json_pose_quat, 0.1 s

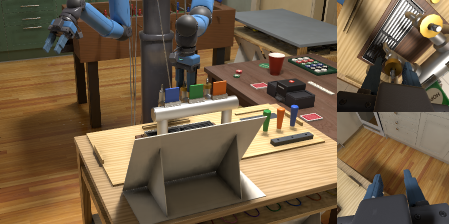R 392 -478 342, 63 -44 -64, -58 -82 0, 42. L 616 -1 248, 0 0 -100, 78 62 0, 40. Base. Camera 2126 -322 838, -90 15 -41, 17 99 1
{"right": {"position": [0.392, -0.478, 0.342], "rotation": [0.127, 0.863, -0.275, 0.405], "gripper": 0.042}, "left": {"position": [0.616, -0.001, 0.248], "rotation": [0.000, 0.436, 0.900, -0.002], "gripper": 0.040}, "base": [0.000, 0.000, 0.000]}

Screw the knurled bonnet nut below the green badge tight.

{"left": {"gripper": 0.000}}
